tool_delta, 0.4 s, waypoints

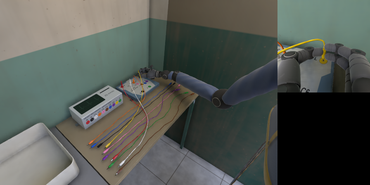R -20 705 1234, -88 16 45, 46 1 89, 2, tips 0 -13 158, 15 11 160, -15 14 161. Base. Camera 778, -1 60 80, 100 2 0

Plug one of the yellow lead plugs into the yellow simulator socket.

R490500502500500500498t500514491i500489494m500485492 B500501500
